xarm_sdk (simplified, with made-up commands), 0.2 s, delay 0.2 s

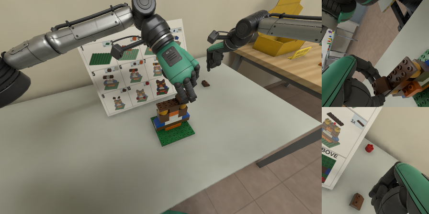R 739 -136 90, 1 0 -100, 93 36 1, 0, tips 21 44 80, 17 48 124, 6 44 74, -10 40 66, -22 39 60. L 486 -11 150, 18 -36 -92, 87 49 -2, 26, tips 15 -26 124, 24 -67 125, 7 -67 125, -10 -43 55, -22 -42 50. Base. Head 8 30. Camera 221 12 382, 66 12 -74, 13 -99 -4
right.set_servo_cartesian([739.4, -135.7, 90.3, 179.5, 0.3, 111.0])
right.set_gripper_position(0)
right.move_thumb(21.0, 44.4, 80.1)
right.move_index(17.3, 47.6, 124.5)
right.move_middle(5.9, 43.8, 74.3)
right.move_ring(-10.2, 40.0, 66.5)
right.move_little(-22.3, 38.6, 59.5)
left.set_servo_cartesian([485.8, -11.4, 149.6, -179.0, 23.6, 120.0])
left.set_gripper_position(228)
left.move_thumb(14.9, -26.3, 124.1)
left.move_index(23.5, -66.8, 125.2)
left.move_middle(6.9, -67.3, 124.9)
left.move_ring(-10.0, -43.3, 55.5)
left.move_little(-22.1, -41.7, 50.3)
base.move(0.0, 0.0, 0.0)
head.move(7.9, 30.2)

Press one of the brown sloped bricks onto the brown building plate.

right.set_servo_cartesian([739.5, -135.5, 90.0, 179.5, 0.3, 111.0])
right.move_thumb(21.3, 44.9, 80.9)
right.move_index(17.4, 48.0, 124.3)
right.move_middle(5.9, 43.8, 74.2)
right.move_ring(-10.2, 40.0, 66.4)
right.move_little(-21.7, 37.8, 60.1)
left.set_servo_cartesian([484.5, -11.9, 140.6, -178.9, 23.6, 120.0])
left.set_gripper_position(93)
left.move_thumb(18.3, -55.3, 113.6)
left.move_index(21.6, -51.5, 120.5)
left.move_middle(5.6, -52.5, 119.4)
left.move_ring(-10.2, -43.5, 55.4)
left.move_little(-21.8, -41.7, 50.2)
base.move(0.0, -0.1, 0.0)
head.move(7.8, 30.2)
